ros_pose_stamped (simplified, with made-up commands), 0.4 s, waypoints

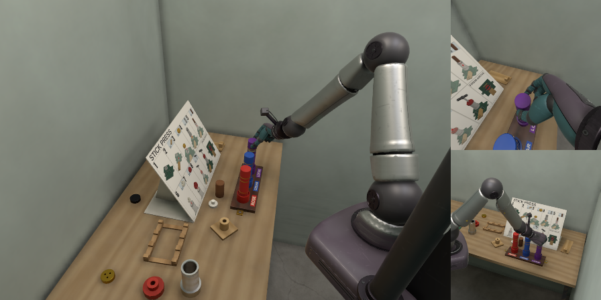R 623 7 169, 36 45 -82, 78 -63 0, 20, tips 15 21 124, 15 68 126, 7 45 63, -10 43 56, -22 42 51. Base. Camera -173 602 834, 70 -41 -58, -48 -88 4
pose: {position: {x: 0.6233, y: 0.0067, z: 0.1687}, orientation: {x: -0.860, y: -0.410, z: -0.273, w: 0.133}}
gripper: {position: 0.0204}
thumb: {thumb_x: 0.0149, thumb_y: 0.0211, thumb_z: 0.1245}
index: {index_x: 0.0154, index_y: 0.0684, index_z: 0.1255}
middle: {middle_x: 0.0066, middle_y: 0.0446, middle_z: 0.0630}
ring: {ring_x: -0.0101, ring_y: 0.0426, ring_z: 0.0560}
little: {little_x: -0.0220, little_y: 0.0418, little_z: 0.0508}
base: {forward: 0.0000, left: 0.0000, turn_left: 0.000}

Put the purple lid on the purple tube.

pose: {position: {x: 0.6239, y: 0.0071, z: 0.1631}, orientation: {x: -0.860, y: -0.409, z: -0.274, w: 0.134}}
gripper: {position: 0.0052}
thumb: {thumb_x: 0.0154, thumb_y: 0.0256, thumb_z: 0.1235}
index: {index_x: 0.0159, index_y: 0.0639, index_z: 0.1245}
ring: {ring_x: -0.0096, ring_y: 0.0412, ring_z: 0.0574}
little: {little_x: -0.0215, little_y: 0.0413, little_z: 0.0511}
base: {forward: 0.0007, left: -0.0002, turn_left: 0.000}
